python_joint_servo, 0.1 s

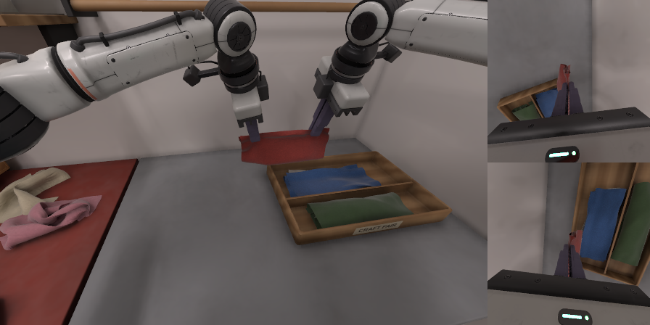R joints 116 33 -102 79 96 -79 -54, 620 -190 171, 39 2 -92, -91 -15 -39, 4. L joints 104 10 -83 74 84 -82 -20, 594 -27 170, 41 -19 -89, 91 14 39, 4. Torso joints 208. Base. Camera 157 0 411, 80 0 -60, 0 -100 0
right.servo_j([2.027, 0.571, -1.783, 1.372, 1.671, -1.386, -0.935])
right.gripper.move(0.004)
left.servo_j([1.820, 0.182, -1.453, 1.286, 1.460, -1.433, -0.341])
left.gripper.move(0.004)
torso.move(0.208)
base.move(0.000, 0.000, 0.000)

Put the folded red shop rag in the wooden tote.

right.servo_j([2.020, 0.626, -1.782, 1.376, 1.643, -1.375, -0.977])
right.gripper.move(0.005)
left.servo_j([1.809, 0.118, -1.448, 1.235, 1.428, -1.396, -0.330])
left.gripper.move(0.005)
